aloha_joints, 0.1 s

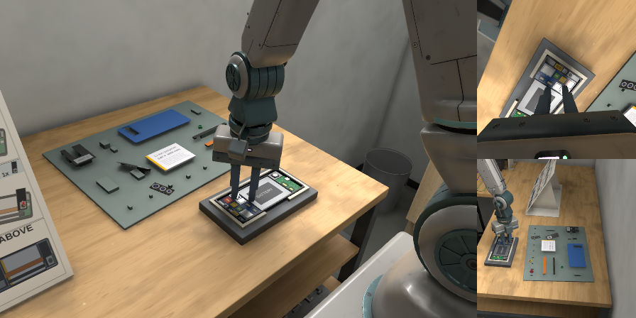R joints -7 22 -11 134 11 24 37, 410 -19 37, 0 1 -100, 77 63 0, 20. Torso joints 528. Camera 33 378 479, 59 -58 -56, -67 -74 7
[-0.119, 0.392, -0.197, 2.347, 0.198, 0.421, 0.639, 0.18, 0.528]

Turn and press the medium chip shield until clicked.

[-0.074, 0.397, -0.153, 2.345, 0.159, 0.413, 0.510, 0.18, 0.528]
